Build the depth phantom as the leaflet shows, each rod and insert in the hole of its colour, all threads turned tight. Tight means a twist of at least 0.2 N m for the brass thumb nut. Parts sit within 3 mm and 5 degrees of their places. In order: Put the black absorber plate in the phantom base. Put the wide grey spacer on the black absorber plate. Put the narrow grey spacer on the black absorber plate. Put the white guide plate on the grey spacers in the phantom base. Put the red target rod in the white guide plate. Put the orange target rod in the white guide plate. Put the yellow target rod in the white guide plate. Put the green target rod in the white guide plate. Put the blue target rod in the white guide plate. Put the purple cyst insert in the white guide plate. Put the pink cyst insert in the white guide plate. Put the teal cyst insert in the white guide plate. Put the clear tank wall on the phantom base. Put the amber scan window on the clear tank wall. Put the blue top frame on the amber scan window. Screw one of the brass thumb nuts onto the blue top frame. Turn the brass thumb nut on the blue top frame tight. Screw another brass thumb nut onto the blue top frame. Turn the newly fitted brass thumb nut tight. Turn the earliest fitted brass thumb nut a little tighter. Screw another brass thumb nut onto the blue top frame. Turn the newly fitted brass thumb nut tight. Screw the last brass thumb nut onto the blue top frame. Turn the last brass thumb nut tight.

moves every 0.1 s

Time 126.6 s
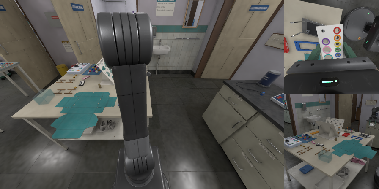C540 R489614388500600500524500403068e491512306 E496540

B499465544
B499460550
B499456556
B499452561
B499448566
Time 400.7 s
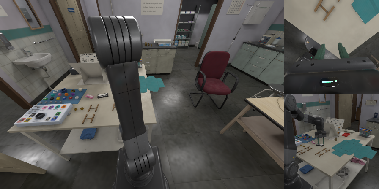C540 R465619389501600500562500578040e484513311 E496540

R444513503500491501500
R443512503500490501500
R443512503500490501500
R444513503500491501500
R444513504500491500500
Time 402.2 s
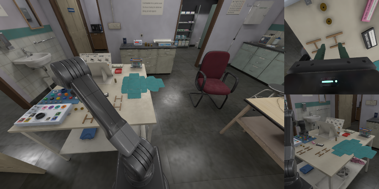C540 R375640396501600500515500599040e434542333 E496540

R450519502500491501500
R464529502500493501500
R479536501
R492530500501499500500
R498519499501499500500
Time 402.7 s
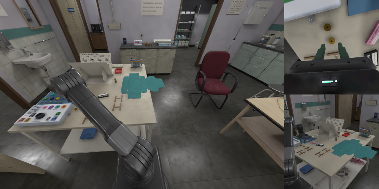C540 R361654397501600500507500600040e421559336 E496540

R501508499
R502503500500500501500
hold
hold
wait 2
R501498499
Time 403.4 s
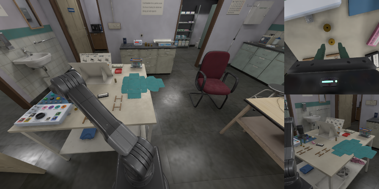C540 R361657397500600500506500600040e420559337 E496540

hold
hold
hold
R502506499
R503515499500501500500
R503520499
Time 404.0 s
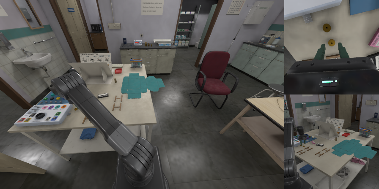C540 R361661397500600500507500600040e420561337 E496540

R502520499500501500500
R501516499
R501512499
R501505499
hold
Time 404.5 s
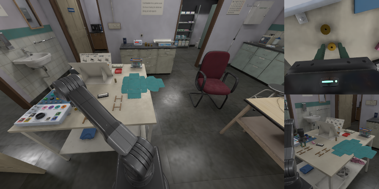C540 R361668397500600500508500600040e418564339 E496540

hold
R501499499500500500460
hold
hold
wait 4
R501497499
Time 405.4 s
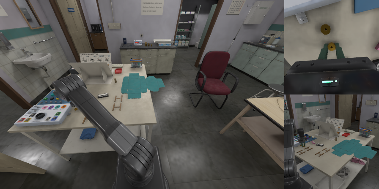C540 R361668397500600500508500600023e418564339 E496540

R501495499
R501489499
R501481500
R506466499500498500500
R515456498500495500500
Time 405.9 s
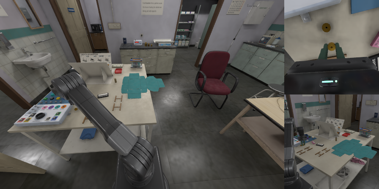C540 R362660397500600500506500600023e420560337 E496540

R530458497500490500500
R543468497500486500500
R550477497500484500500
R552481496500482500500
R554483496500482499500
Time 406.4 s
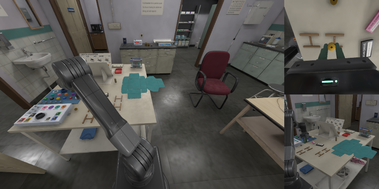C540 R383644396499600500481500598023e436541333 E496540

R554484496500482499500
R554484496500482500500
R554484496500482500500
R554483495500482499500
R553484495500482499500
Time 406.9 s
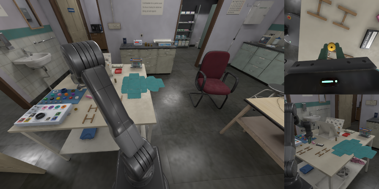C540 R412636393500600500449500586023e454527327 E496540

R553484496500482500500
R554484496500482500500
R554483496500482499500
R554483496500482499500
R553484496500482499500
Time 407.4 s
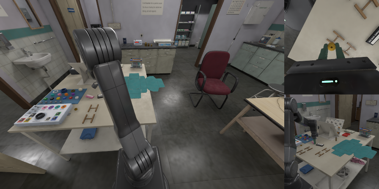C540 R440627391500600500424500565023e471518320 E496540

R553484496500482500500
R553484496500482500500
R554484496500482499500
R554484496501482499500
R553484496500482499500
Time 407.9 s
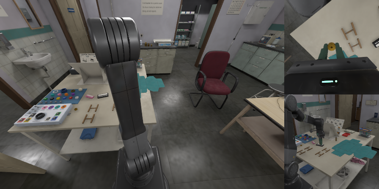C540 R468619389500600500407500536023e484513311 E496540

R549485496500483499500
R542488497500485500500
R530491498500489500500
R519494499500494499500
R508497500500497499500
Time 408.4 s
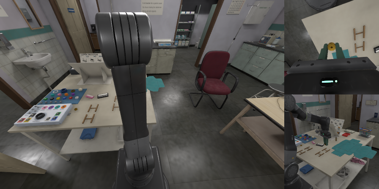C540 R487614388500600500401500513023e490512306 E496540

hold
R500499500
R500499499
hold
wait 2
R499500499
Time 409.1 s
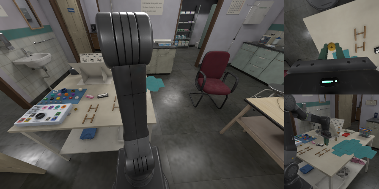C540 R488613388500600500401500512023e490512306 E496540

hold
hold
hold
B500498502
B499492509
R501500500 B498483518
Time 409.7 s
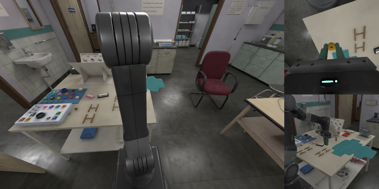C540 R488614388500600500401500512023e491512306 E496540

B497473528
B496465538
B495457547
B495450555
B495444561
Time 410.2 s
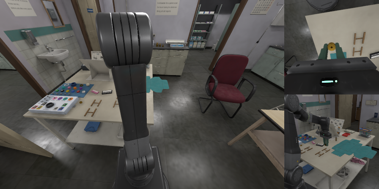C540 R488614388500600500401500512023e490512307 E496540

B495439567
B495435571
B495431575
B494429577
B494429578
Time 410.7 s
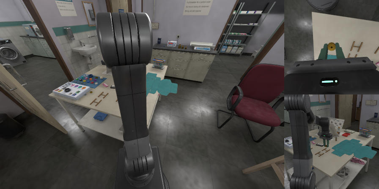C540 R488614388500600500401500512023e490512307 E496540

B495430577
B495432574
B495435571
B495439567
B495444561
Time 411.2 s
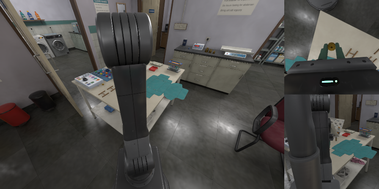C540 R488614388500600500401500512023e490512307 E496540

B495450554
B496458546
B496466538
B497474528
B498483519
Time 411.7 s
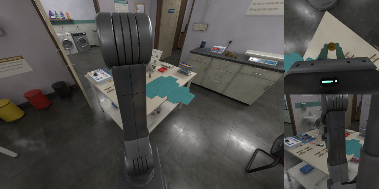C540 R488614388500600500401500512023e489512307 E496540

B499492509
B500497503
B501495502
B502489504
B504483507
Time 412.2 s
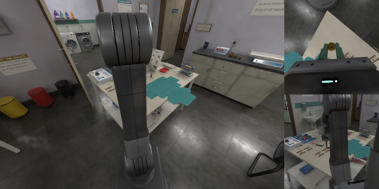C540 R488614388500600500401500512023e491512306 E496540

B505478509
B506474512
B507469514
B508464516
B509460517
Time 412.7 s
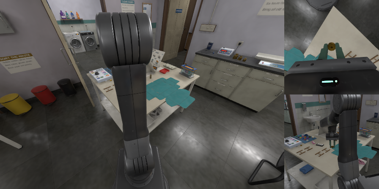C540 R488614388500600500401500512023e490512306 E496540

B510456519
B511452521
B512448523
B513444525
B513441527
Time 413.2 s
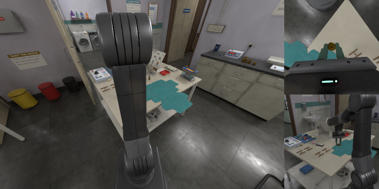C540 R488614388500600500401500512023e490512307 E496540

B514438528
B515435528
B516433529
B517431531
B517430532
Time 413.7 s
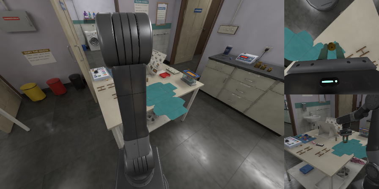C540 R488614388500600500401500512023e490512307 E496540

B517428532
B517427532
B518426532
B518426533
B518426533
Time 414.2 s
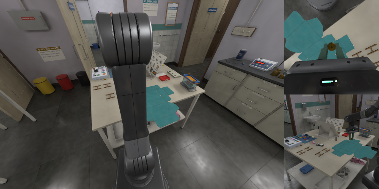C540 R488614388500600500401500512023e490512306 E496540

B517427533
B517427532
B517428532
B517430531
B516432530
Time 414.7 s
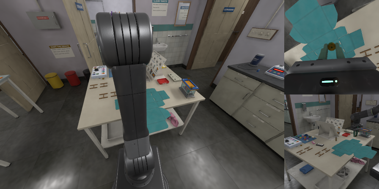C540 R488614388500600500401500512023e490512306 E496540

B516434529
B515436529
B514439527
B513442526
B513445524
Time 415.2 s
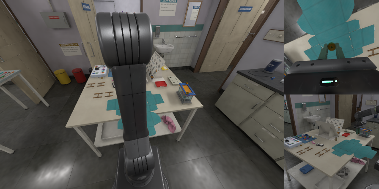C540 R488614388500600500401500512023e490512306 E496540

B512449523
B511453521
B510457519
B509461517
B507465515
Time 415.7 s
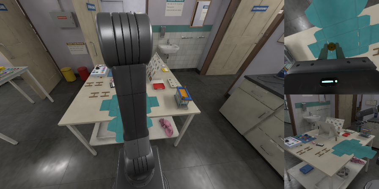C540 R488614388500600500401500512023e490512306 E496540

B506470513
B505475511
B505480509
B504485507
B502490505
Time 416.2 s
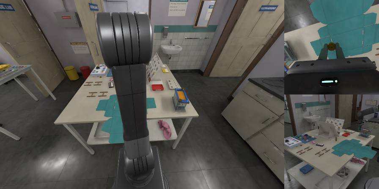C540 R488614388500600500401500512023e490512306 E496540

hold
hold
hold
hold
hold
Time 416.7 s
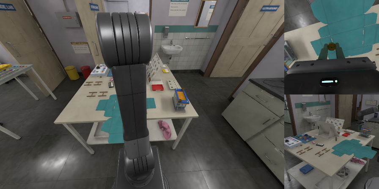C540 R488614388500600500401500512023e490512306 E496540

R509501503500501500500
R520502508500503500500
R534504515500506500500
R545505520500508500500
R550506523500508500500
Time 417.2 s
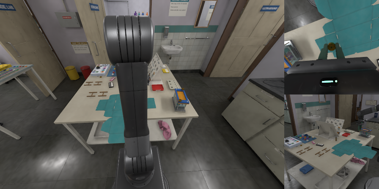C540 R501615394499600500402499520023e492513313 E496540

R552506523500508499500
R552506523501509499500
R552506523501509499500
R551506523500509499500
R551506523500509499500
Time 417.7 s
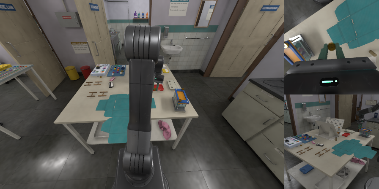C540 R528619406500600499406500535023e501519329 E496540

R551506523501509500500
R551506522501508500500
R551506522500508499500
R551506522500509499500
R551506522501509499500
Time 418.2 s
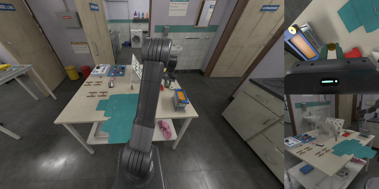C540 R556623419500600499413500550023e514529344 E496540

R550505522501508500500
R546505521500508500500
R541505518500507499500
R530503513501505499500
R517501507501503499500
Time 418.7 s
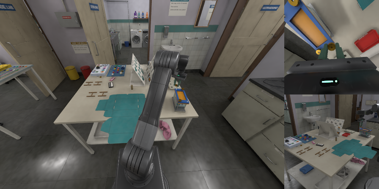C540 R579626429500600500421500561023e527543356 E496540

R507499502
R501499500
R499499500500500500500
hold
R499499499
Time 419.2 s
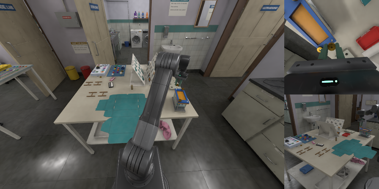C540 R581626430500600500422500562023e528544357 E496540

hold
hold
R498498499
hold
R498498499
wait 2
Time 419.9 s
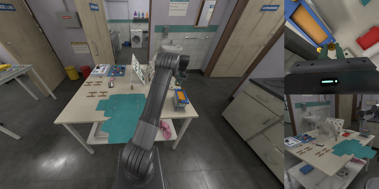C540 R581626430500600500422500562023e528544357 E496540

R499506499
R499514499
R499518499
R499516498
R499512498
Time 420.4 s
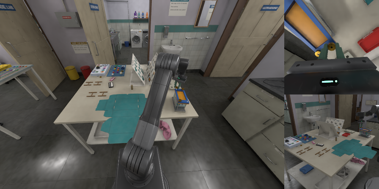C540 R581633430500600500422500562023e529546358 E496540

R499508499500504500500
R499504499500523500500
R499500499500544500500
R499499498500555500500
R499499498500557500500
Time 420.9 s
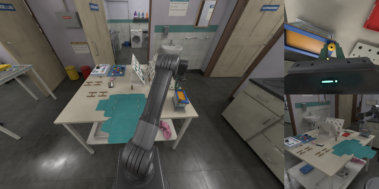C540 R581635430500600500475500597023e529546359 E496540

R499499498500556500500
R499499498500556500500
R499499499500557500500
R499499499500557500500
R499499499500557500500
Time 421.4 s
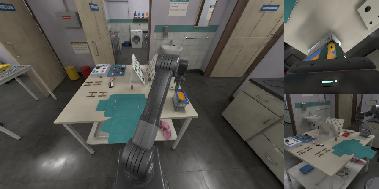C540 R581635430500600500571500570023e529546359 E496540

R499499499500556500500
R499499499500556500500
R499499499500557500500
R499499499500557500500
R499499499500556500500
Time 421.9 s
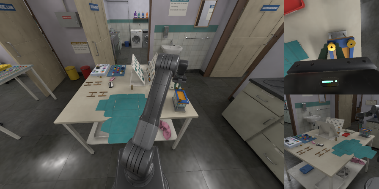C540 R581635430500600500597500474023e529546359 E496540

R499499499500556500500
R499499499500557500500
R499499499500557500500
R499499499500557500500
R499499499500557500500
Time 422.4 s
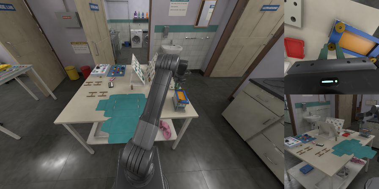C540 R581635430500600500526500403023e529546359 E496540

R499499499500556500500
R499499499501556500500
R499499499500557500500
R499499499500557500500
R499499499500557500500
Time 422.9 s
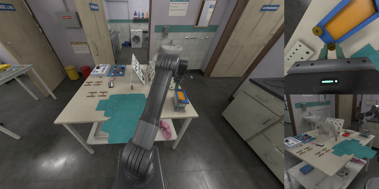C540 R581635430500600500437500422023e529546359 E496540

R499499499500557500500
R499499499500556500500
R500499499500556500500
R500499499500553500500
R499499499500534500500
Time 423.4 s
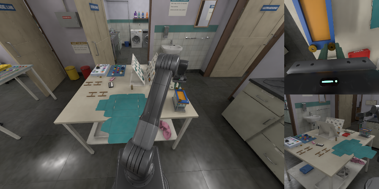C540 R581635430500600500402500520023e529546359 E496540

hold
R499499499500502500500
hold
hold
R499499499500500500510
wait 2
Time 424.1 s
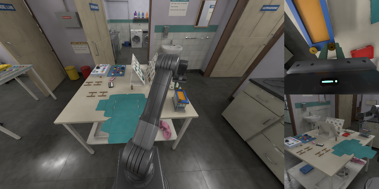C540 R581635430500600500403500525023e529546359 E496540

hold
hold
hold
R499499498500496500500
R499498498500475500500
R499498499500453500500
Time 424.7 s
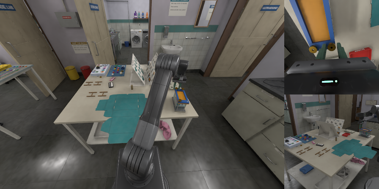C540 R581635430500600500401500510033e529546359 E496540

R499498499501443499500
R499499499501441500500
R499499499500440500500
R500500499500440500500
R499499499500440500500
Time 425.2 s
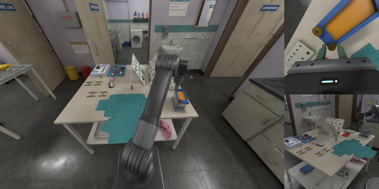C540 R581635430500600500445500417033e529546359 E496540

R499498499500440500500
R499499499500440499500
R499499499500440500500
R499499499500440500500
R499499499500440500500
